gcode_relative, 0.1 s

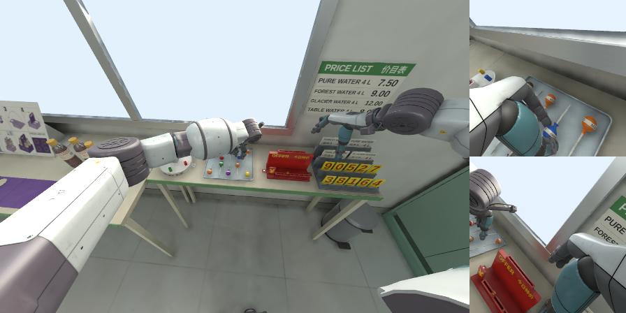R 569 -438 265, 10 2 -99, 98 15 10, 119, tips 21 -14 152, 30 130 154, 6 130 154. L 755 -125 41, -3 -20 -98, -67 -73 17, 10, tips 22 -36 153, 24 -78 155, 9 -54 82. Base. Camera 175 -12 678, 67 -10 -74, -15 -99 0

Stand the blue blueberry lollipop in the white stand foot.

T2 G91 G1 X2.3 Y6.5 Z10.0 A1.1 B0.7 C-1.0 S0.0
